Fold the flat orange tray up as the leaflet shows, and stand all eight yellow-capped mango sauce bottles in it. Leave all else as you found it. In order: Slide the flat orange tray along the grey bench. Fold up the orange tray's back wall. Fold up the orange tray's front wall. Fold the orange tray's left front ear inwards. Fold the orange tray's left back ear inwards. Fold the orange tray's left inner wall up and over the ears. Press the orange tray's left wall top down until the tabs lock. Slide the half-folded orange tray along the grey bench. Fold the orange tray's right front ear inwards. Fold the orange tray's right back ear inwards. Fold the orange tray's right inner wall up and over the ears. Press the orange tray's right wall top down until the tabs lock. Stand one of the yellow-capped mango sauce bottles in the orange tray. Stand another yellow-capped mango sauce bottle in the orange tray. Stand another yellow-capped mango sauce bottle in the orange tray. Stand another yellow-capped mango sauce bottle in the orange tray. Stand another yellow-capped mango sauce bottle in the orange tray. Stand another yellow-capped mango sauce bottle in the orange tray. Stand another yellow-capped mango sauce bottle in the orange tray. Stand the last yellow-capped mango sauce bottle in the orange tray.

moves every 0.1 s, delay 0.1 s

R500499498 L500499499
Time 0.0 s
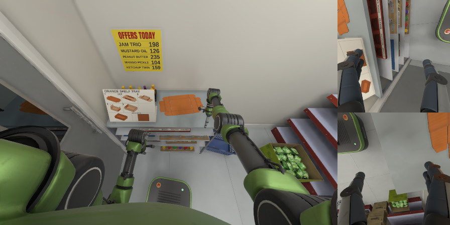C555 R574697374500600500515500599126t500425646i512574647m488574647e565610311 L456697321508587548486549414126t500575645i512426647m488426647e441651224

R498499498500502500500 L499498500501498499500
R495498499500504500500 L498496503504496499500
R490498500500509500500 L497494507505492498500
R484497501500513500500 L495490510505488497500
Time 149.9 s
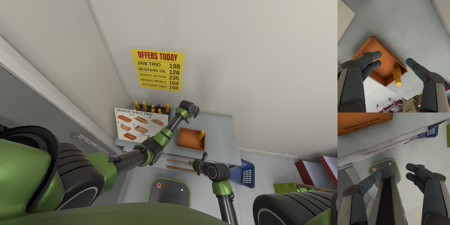C554 R546693281517598512591489461053t500464645i512534647m488534647e557638180 L541692372503600505585495553053t500536646i512466646m488465646e474641289

L453499543503491499500
L453499544504491499500
L453498544504490499500
L453499543504490499500
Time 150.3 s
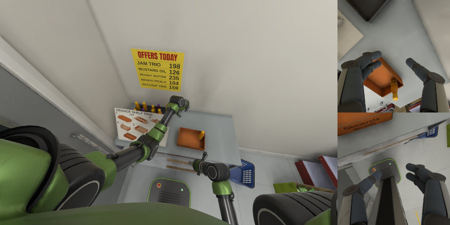C554 R546693280517598512591489461053t500464645i512534647m488534647e557638180 L524691388504600509578491562053t500536646i512466646m488465646e469640294

L453499543503490499500
L453499543503491499500
L454498543504490499500
L458499540504491500500
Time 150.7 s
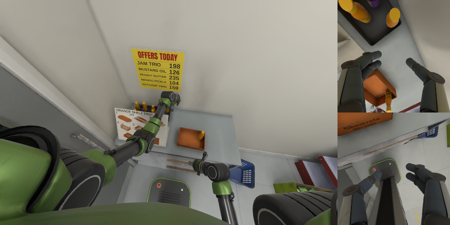C554 R546693280517598512591489461053t500464645i512534647m488534647e557638180 L508691403504599513570488570053t500536646i512466646m488465646e465636301

L463499534503492500500
L471500526502494500500
L479503518502496500500
L488507510
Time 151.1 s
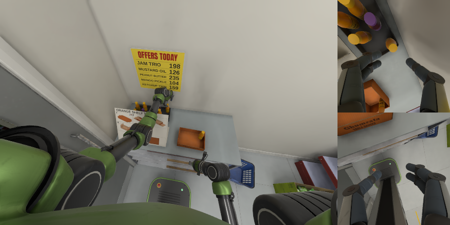C555 R546693280517598512591489461053t500464645i512534647m488534647e558638180 L496692415503599516563485576053t500536646i512466646m488465646e461632308

L494510504501499500500
L498508500
L500505498
hold
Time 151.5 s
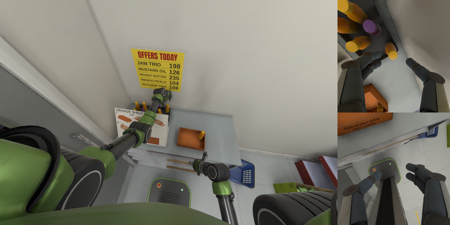C555 R546693280517598512591489461053t500464645i512534647m488534647e557638180 L493695417503598517562485577053t500536646i512466646m488465646e460630311

hold
hold
L502504500t500496500i500504500m500504500
L503510501t500495500i500505500
L503516501t500495500m500504500
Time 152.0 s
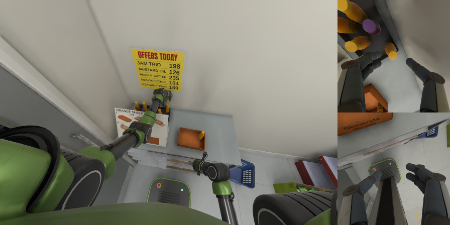C555 R546693280517598512591489461053t500464645i512534647m488534647e557638180 L494695417503598517562485577052t500535646i512466646m488466646e460630311

L502519500t500495500i500505500m500504500
L501518499t500495500i500505500m500504500
L500515498t500495500i500505500m500504500
L499509498t500495500i500505500m500504500
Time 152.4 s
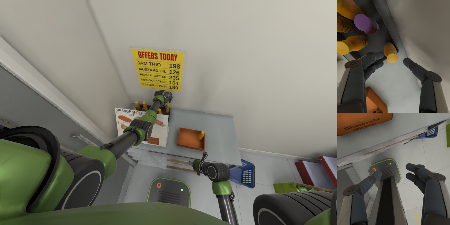C555 R546693280517598512591489461053t500464645i512534647m488534647e557638180 L495702418503598517563485577041t500529646i512472646m488471646e461628313

Lt500495500i500505500m500504500
Lt500495500i500504500m500504500
Lt500495500i500504500m500504500
L500499499t500495500i500504500m500504500
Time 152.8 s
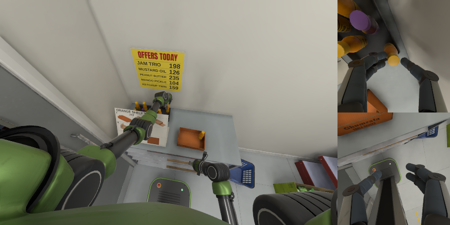C555 R546693280517598512591489461053t500464645i512534647m488534647e557638180 L495704417503598517562485577030t500523646i512478646m488475646e462627314

Lt500495500i500504500m500504500
Lt500495500i500504500m500504501
Lt500499500i500499500m500504501
Li500499500m500504501
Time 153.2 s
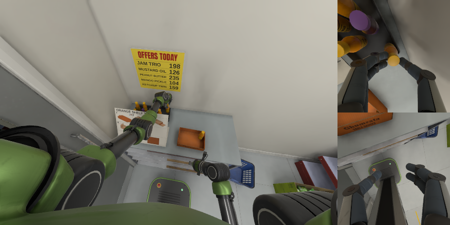C555 R546693280517598512591489461053t500464645i512534647m488534647e557638180 L495704417503598517562485577021t500518646i512480647m488480646e462627314

Lm500506500
Lm500506500
Lm500506500
Lm500503500
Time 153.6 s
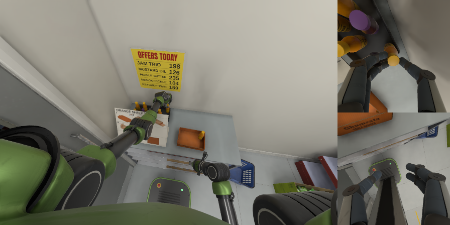C555 R546693280517598512591489461053t500464645i512534647m488534647e557638180 L495704417503598517562485577019t500518646i512479647m488485647e462627314

Lt500495498i500503499m500503498
Lt500493498i500505499m500503498
L499498499i500504499
L500491499t500494498i500505499m500504499
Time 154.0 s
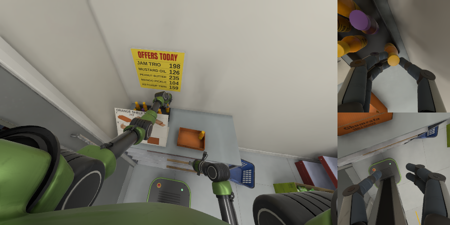C555 R546693280517598512591489461053t500464645i512534647m488534647e557638180 L495704417503598517562485577017t500517645i512480647m488487647e462627314

L500482499t500494498i500506498m500505498
L500468499t500494498i500507498
L500458498t500493498m500506498
L503457494500501500500t500492497i500508497
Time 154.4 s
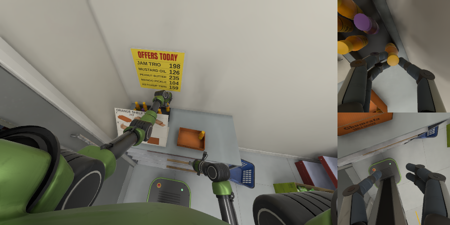C555 R546693280517598512591489461053t500464645i512534647m488534647e557638180 L495699417503598517562485577015t500516645i512480647m488487646e461629312

L507462488500502500500t500491497i500509497m500507498
L514473479500504500500t500490496i500510497m500507497
L521482471500505500500
L529490460500507500500
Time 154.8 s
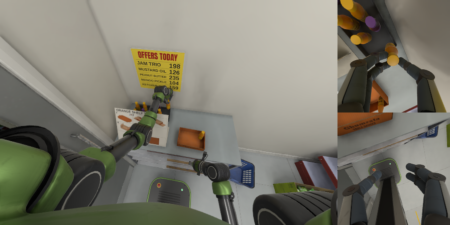C555 R546693280517598512591489461053t500464645i512534647m488534647e558638180 L497686414503598518564484575014t500516645i512480647m488488646e461633308

L535495453500509500500t500491497
L538497448500510500500
L539497447499511500500
L539498447499511500500
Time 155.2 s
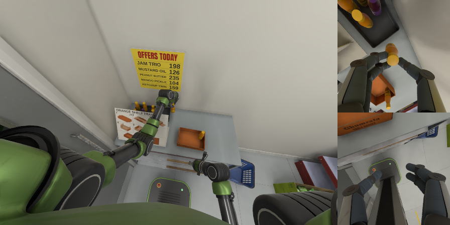C555 R546693280517598512591489461053t500464645i512534647m488534647e557638180 L509684400505598518571484568014t500515645i512480647m488488646e463640297

L539498447499511500500
L539498447500510500500
L539498447500510500500
L539498447500510500500
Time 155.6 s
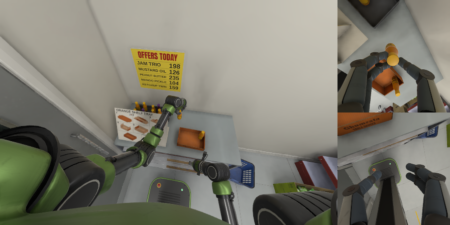C554 R546693280517598512591489461053t500464645i512534647m488534647e557638180 L523683381507598516580485559014t500515645i512480647m488488646e465645286

L538498446500511499500
L538497446500511499500
L539497447499511499500
L539498447499510500500
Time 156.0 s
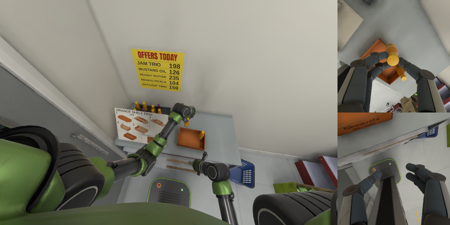C554 R546693281517598512591489461053t500464645i512534647m488534647e557638181 L537683363509598516586484548014t500515645i512480647m488488646e466648278

L539498448500510500500
L538498448500510500500
L536499449500510500500
L531503456499509500500
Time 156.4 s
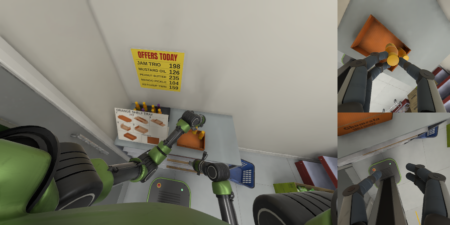C554 R546693281517598512591489461053t500464645i512534647m488534647e557638181 L551682345510598515592485537014t500515645i512480647m488488646e468649272

L525510464499507500500
L517521475499505499500
L511531484500503499500i500511496m500505498
L505539492
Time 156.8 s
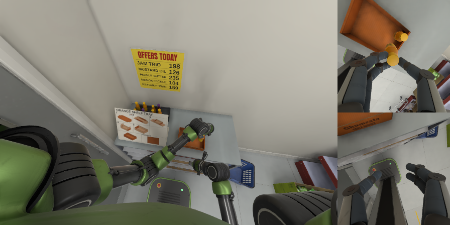C554 R546693281517598512591489461053t500464645i512534647m488534647e557638181 L561686332511599513595485529014t500515645i512480647m488488646e470649269

L501541496
L499536498
L498527499
L499518499
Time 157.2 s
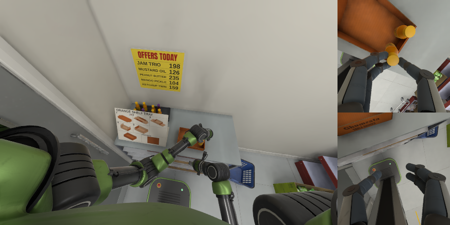C554 R546693281517598512591489461053t500464645i512534647m488534647e557638181 L562699330512598513595485527014t500515645i512480646m488488646e469649267

L499513499
L499507499
hold
hold
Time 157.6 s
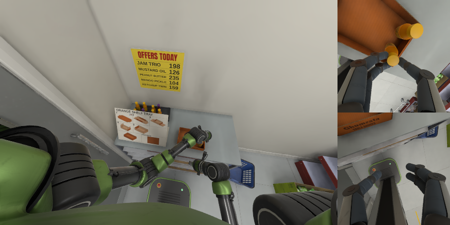C554 R546693281517598512591489461053t500464645i512534647m488534647e557638181 L563705330512598513595485527014t500516645i512481646m488488646e469649267

Lt500493497i500508497m500504499
L498500500t500498499i500503499m500501500
L498497500t500501500i500499500m500499500
L499491500t500502500i500498500m500498500
L499481499t500503500i500497500m500496500
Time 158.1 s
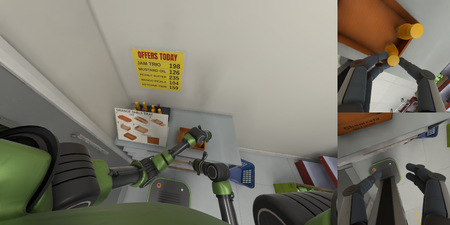C554 R546693281517598512591489461053t500464645i512534647m488534647e557638181 L562705330512598513595485527016t500517645i512480646m488488646e469650267

L499472500t500504500i500496500m500495500
L496469503t500512500i500488500m500485500
L493472508t500516500i500485500m500481500
L488480517499501501500i500490500m500484500
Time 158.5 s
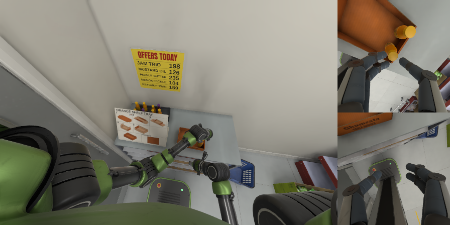C554 R546693281517598512591489461053t500464645i512534647m488534647e557638181 L562697330512598513595485527027t500522645i512475646m488482646e469649267

L483488525t500508500i500496500m500490500
L477494536499501501500
L472497544499501501500
L468498550499501502500
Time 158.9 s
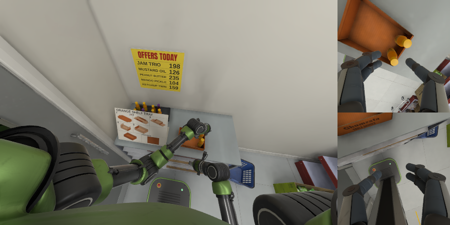C554 R546693281517598512591489461053t500464645i512534647m488534647e557638181 L557692338511599512595486527053t500535645i512465646m488466646e469649271

L466499552499501502500
L466499553499501502500
L466499553498501501500
L466499553498501501500
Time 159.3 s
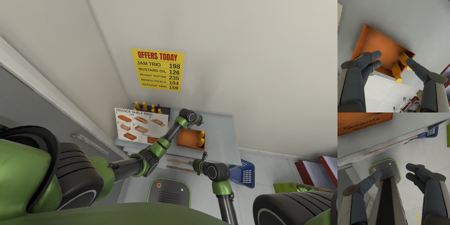C554 R546693281517598512591489461053t500464645i512534647m488534647e557638181 L546692356510599510596488526053t500536645i512465646m488466646e469646279

L465499552499501502500
L462499550499501502500
L459498547499501502500
L455498543499501502500
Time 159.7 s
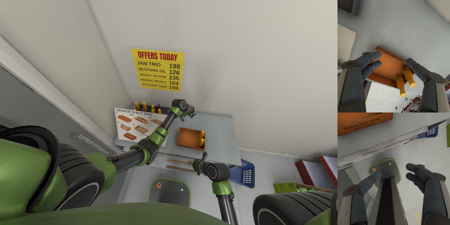C554 R546693281517598512591489461053t500464645i512534647m488534647e557638180 L534692375508599508596490525053t500536645i512465646m488466646e469641291

L452498539499502502500
L448499534498502502500
L445499530498501502500
L442499524498501502500
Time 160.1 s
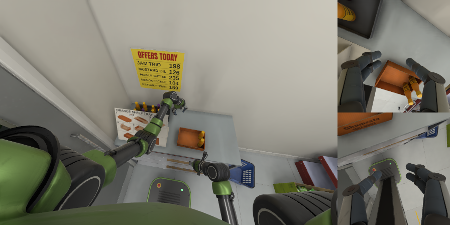C554 R546693280517598512591489461053t500464645i512534647m488534647e557638180 L517691389506600506597493523053t500536645i512465646m488466646e465636301

L440499519498501503500
L440498516498502503500
L440499514498502503500
L445499512
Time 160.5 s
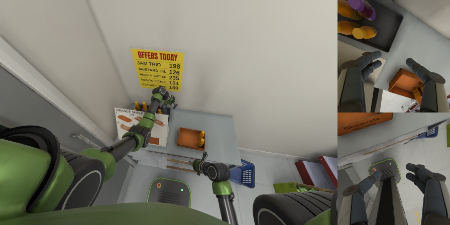C555 R546693280517598512591489461053t500464645i512534647m488534647e557638180 L497691397503600503598496522053t500536645i512465646m488465646e458634307

L451499510498501502500
L463501507
L474503505
L486508502
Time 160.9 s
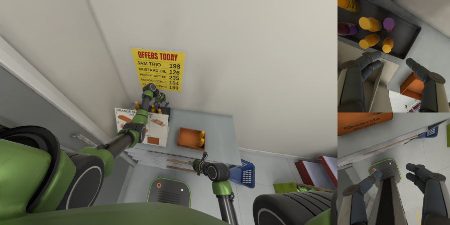C555 R546693280517598512591489461053t500464645i512534647m488534647e558638180 L479691401501600501598499520053t500536645i512465646m488465646e452631311

L493510501500500501500
L498509499
hold
hold
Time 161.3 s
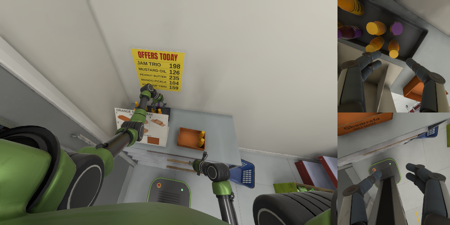C555 R546693280517598512591489461053t500464645i512534647m488534647e558638180 L475695402500600500598500520053t500536645i512465646m488465646e451630312

hold
L492499498500498500500
L483499497500495500500
L472499497500491500500
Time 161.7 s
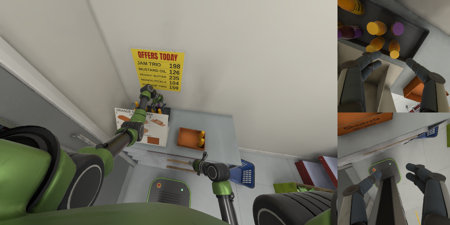C555 R546693280517598512591489461053t500464645i512534647m488534647e557638180 L474695401500600500598500521053t500536645i512465646m488465646e450630312

L466499496500488500500
L467499496500489500500
L473500496500491500500
L484499498
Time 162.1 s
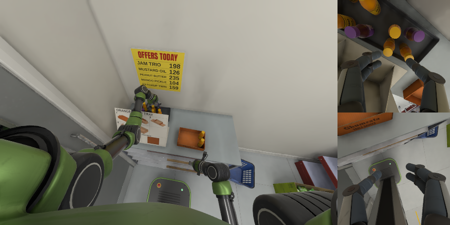C555 R546693280517598512591489461053t500464645i512534647m488534647e558638180 L463695400500600500594500533053t500536645i512465646m488465646e446634309

hold
hold
hold
L498499502501497500500
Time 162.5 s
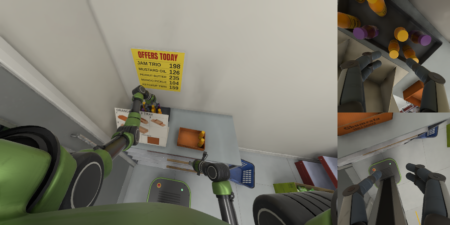C555 R546693280517598512591489461053t500464645i512534647m488534647e558638180 L460695400500600500593500536053t500536645i512465646m488465646e445634307

L494499505502494500500
L488499510503489500500
L483499514504486500500
L479499518505482500500
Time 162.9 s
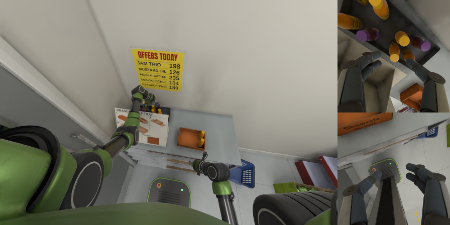C554 R546693280517598512591489461053t500464645i512534647m488534647e558638180 L458695403500600502590499544053t500536645i512465646m488465646e444634307

L477499520505480501500
L476499521505479501500
L476499521506478502500
L476499521506478502500
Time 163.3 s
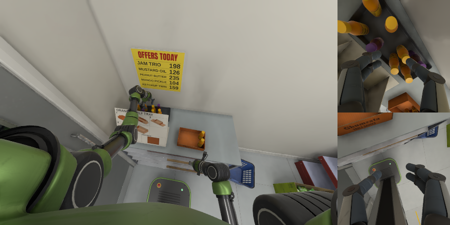C555 R546693280517598512591489461053t500464645i512534647m488534647e558638180 L450695410498600507577496564053t500536645i512465646m488465646e442634308

L476499521506478502500
L478499521505480502500
L480499518504482503500
L485499514504486502500
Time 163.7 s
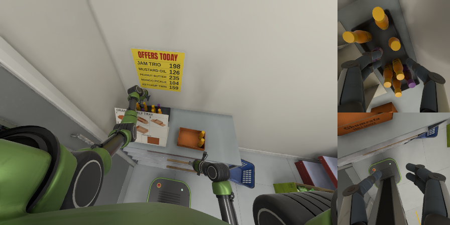C554 R546693280517598512591489461053t500464645i512534647m488534647e558638180 L441695418494599512558494581053t500536645i512465646m488465646e441632310

L490499509503490502500
L495499504
L498499501
hold
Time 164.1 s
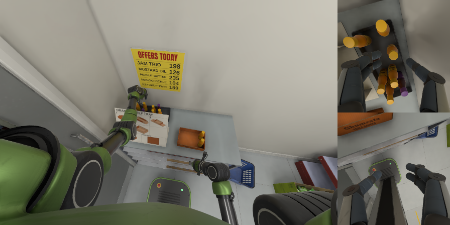C555 R546693280517598512591489461053t500464645i512534647m488534647e558638180 L438695421490599514549492587053t500536645i512465646m488465646e441630312

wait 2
L500504501t500495500i500505500m500504500
L499510503
L499516503i500505500m500505500
L499518502t500495500i500505500m500504500
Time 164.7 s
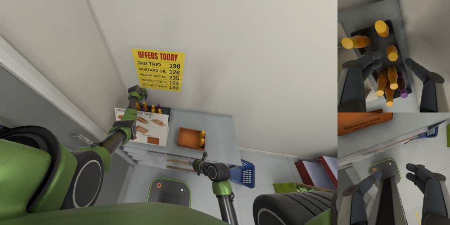C554 R546693280517598512591489461053t500464645i512534647m488534647e558638180 L438697422490598514549492587048t500533645i512468647m488468646e441629314

L500518499t500495500i500505500m500504500
L500515498i500505500m500504500
L500509498t500495500i500505500m500504500
Lt500496500i500505500m500504500
